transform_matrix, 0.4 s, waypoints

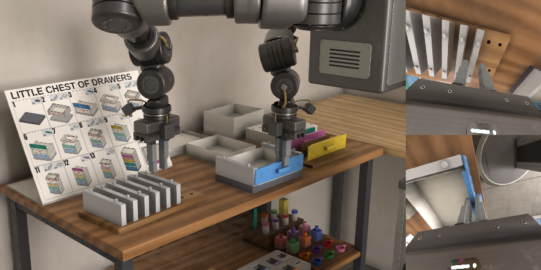R 309 6 844, 1 0 -100, -100 8 -1, 9. L 457 318 875, 0 0 -100, -1 -100 0, 24. Camera -587 1286 1361, 65 -71 -28, -74 -68 0
right matrix: -0.077 -0.997 0.007 0.309 -0.997 0.077 0.000 0.006 -0.001 -0.007 -1.000 0.844; gripper: 0.009
left matrix: 1.000 -0.008 0.002 0.457 -0.007 -1.000 -0.003 0.318 0.002 0.003 -1.000 0.875; gripper: 0.024

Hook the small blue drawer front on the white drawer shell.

right matrix: -0.078 -0.997 0.007 0.309 -0.997 0.078 0.001 0.005 -0.002 -0.006 -1.000 0.843; gripper: 0.021
left matrix: 1.000 -0.008 0.002 0.458 -0.008 -1.000 -0.003 0.318 0.002 0.003 -1.000 0.875
